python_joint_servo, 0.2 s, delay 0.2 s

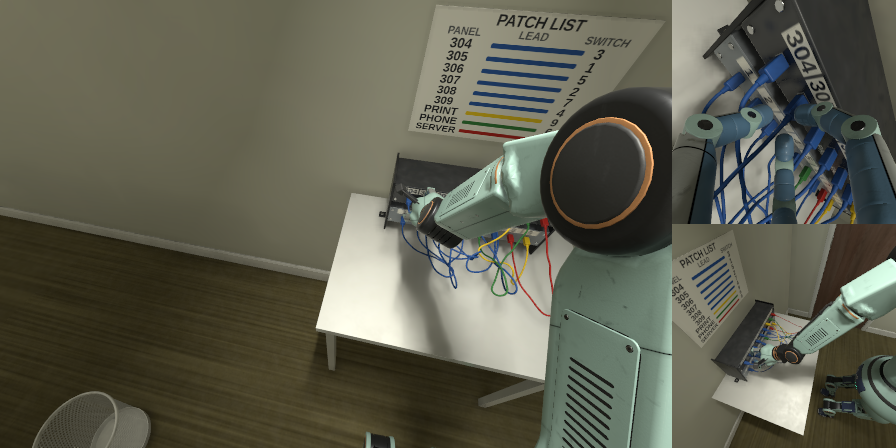R joints -13 30 115 30 -23 39, 598 103 174, 74 0 -67, 33 -87 37, 23, tips 0 -20 146, 17 9 147, -17 10 146. Torso joints 266. Base. Camera 47 226 758, 61 13 -79, 21 -98 0
arm.servo_j([-0.233, 0.519, 2.003, 0.527, -0.399, 0.686])
arm.gripper.move(0.023)
arm.move_thumb(0.000, -0.020, 0.146)
arm.move_index(0.017, 0.009, 0.147)
arm.move_middle(-0.017, 0.010, 0.146)
torso.move(0.266)
base.move(0.000, 0.000, 0.000)

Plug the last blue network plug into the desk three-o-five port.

arm.servo_j([-0.232, 0.527, 1.997, 0.516, -0.403, 0.696])
arm.gripper.move(0.022)
arm.move_thumb(0.000, -0.016, 0.146)
arm.move_index(0.015, 0.009, 0.147)
arm.move_middle(-0.013, 0.008, 0.147)
